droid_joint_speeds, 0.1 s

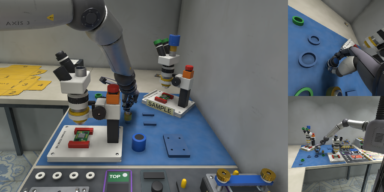R joints 100 20 23 66 -34 -4 8, 638 -145 38, -2 17 -99, 99 11 0, 24, tips 13 22 104, 20 59 105, 5 58 104, -8 34 52. Torso joints 821. Base. Camera 63 -561 413, 79 46 -42, 53 -85 7

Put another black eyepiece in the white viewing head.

[0.08, 0.01, -0.04, 0.08, 0.01, 0.00, 0.01, 0.89, 0.000, 0.000, 0.000, 0.000, 0.000, 0.000, -0.001, -0.010, 0.006, 0.000, 0.000, -0.010, 0.000, 0.000, 0.000, 0.00]
